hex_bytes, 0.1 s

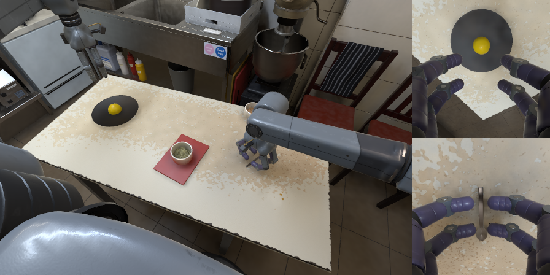R 184 655 411, 0 100 -1, -62 0 79, 16, tips 22 -18 156, 22 18 156, -22 18 156, -22 -18 156. L -443 455 704, 0 100 0, 54 0 -84, 56, tips 22 38 176, 22 -38 176, -22 -38 176, -22 38 176. Camera 675, 0 78 62, 100 0 0

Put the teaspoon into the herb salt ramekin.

7F8803849800800800E4E800800800800800800800800800800800800800800800800800800A1A800800800800800800800800800800800800
